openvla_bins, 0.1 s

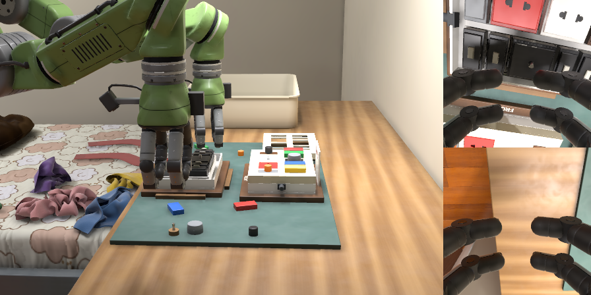R -74 54 860, 2 96 27, 8 -27 96, 24, tips 18 -20 130, 18 20 130, -18 20 131, -18 -20 131. L -28 -2 1285, 1 96 26, -9 -26 96, 24, tips 18 20 130, 18 -20 130, -18 -20 131, -18 20 131. Base. Camera 430, -2 -96 -27

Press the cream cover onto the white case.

128 128 128 128 128 128 48 128 128 128 128 128 128 128 128 128 128 128 128 129 128 129 128 126 128 50 128 128 128 128 128 128 128 128 128 128 128 128 128 128 128
